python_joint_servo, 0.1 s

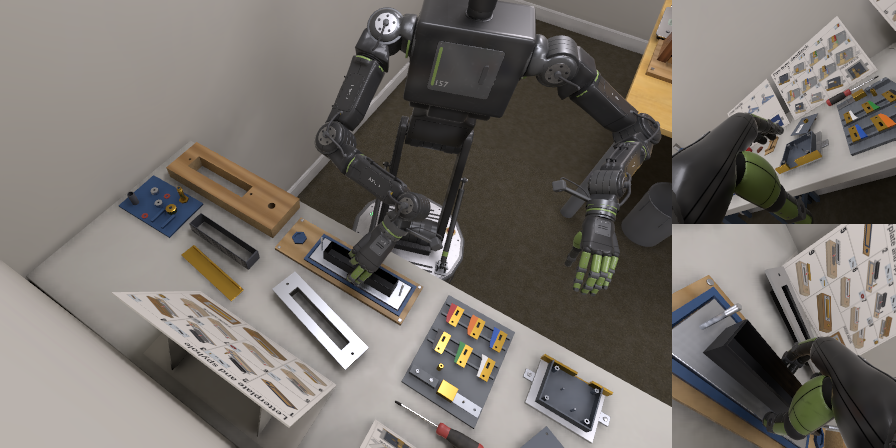R joints 56 15 -64 81 12 -102 59, 565 -143 48, -12 -35 -93, 95 -33 0, 58, tips 15 11 124, 24 84 126, 7 84 125, -10 42 60, -22 40 54. L joints 1 61 -5 121 27 -42 38, 512 341 152, 50 -3 -86, -86 8 -50, 96, tips 15 12 123, 21 -106 124, 4 -106 125, -13 -107 122, -28 -104 102. Torso joints 466. Base. Camera 1091 -102 1007, -55 -12 -83, -25 97 3
right.servo_j([0.969, 0.266, -1.109, 1.406, 0.204, -1.786, 1.025])
right.gripper.move(0.058)
right.move_thumb(0.015, 0.011, 0.124)
right.move_index(0.024, 0.084, 0.126)
right.move_middle(0.007, 0.084, 0.125)
right.move_ring(-0.010, 0.042, 0.060)
right.move_little(-0.022, 0.040, 0.054)
left.servo_j([0.024, 1.073, -0.094, 2.105, 0.478, -0.728, 0.660])
left.gripper.move(0.096)
left.move_thumb(0.015, 0.012, 0.123)
left.move_index(0.021, -0.106, 0.124)
left.move_middle(0.004, -0.106, 0.125)
left.move_ring(-0.013, -0.107, 0.122)
left.move_little(-0.028, -0.104, 0.102)
torso.move(0.466)
base.move(0.000, 0.000, 0.000)

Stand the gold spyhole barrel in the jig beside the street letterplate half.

right.servo_j([0.977, 0.267, -1.104, 1.415, 0.209, -1.800, 1.019])
right.gripper.move(0.057)
right.move_index(0.024, 0.082, 0.126)
right.move_middle(0.007, 0.082, 0.125)
right.move_ring(-0.010, 0.040, 0.064)
right.move_little(-0.021, 0.039, 0.058)
